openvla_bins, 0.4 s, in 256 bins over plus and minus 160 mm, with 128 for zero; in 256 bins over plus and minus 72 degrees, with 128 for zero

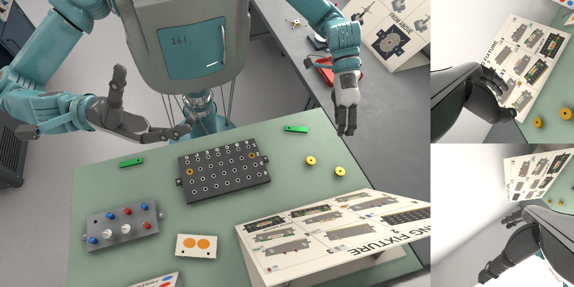R -87 -61 341, 67 -38 -63, 71 57 41, 96, tips 15 -12 123, 24 105 124, 6 106 125. L 335 -47 629, 22 78 58, 14 -61 78, 38, tips 15 -20 124, 24 -73 125, 6 -73 125. Base. Camera 719, -4 -50 -86

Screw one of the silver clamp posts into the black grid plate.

88 183 131 223 161 110 255 128 128 128 128 128 128 128 128 128 128 128 128 128 128 128 101 128 128 128 128 128 128 128 128 128 128 128 128
